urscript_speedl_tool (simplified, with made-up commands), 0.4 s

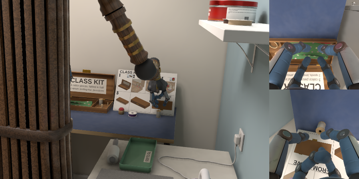R 197 577 1883, 23 95 21, -66 0 75, 45, tips 0 -33 179, 37 0 178, -1 33 179, 26 0 113. L -458 494 1905, 2 99 13, -81 10 -58, 34, tips 0 27 179, 27 0 179, 0 -27 179, -27 0 179. Base. Camera 673, 1 25 97, 100 -4 0

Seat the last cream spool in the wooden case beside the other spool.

right: speedl(in_tool([0.023, -0.001, 0.018, 0.00, 0.00, 0.00]), a=5)
right: rq_move(196)
right: set_thumb([0.000, 0.000, 0.000])
right: set_index([0.000, 0.000, 0.000])
right: set_middle([0.000, 0.000, 0.000])
right: set_ring([0.000, 0.000, 0.000])
left: speedl(in_tool([0.000, 0.000, 0.000, 0.00, 0.00, 0.00]), a=5)
left: rq_move(210)
left: set_thumb([0.000, 0.000, 0.000])
left: set_index([0.000, 0.000, 0.000])
left: set_middle([0.000, 0.000, 0.000])
left: set_ring([0.000, 0.000, 0.000])
set_base([0.000, 0.000, 0.000])
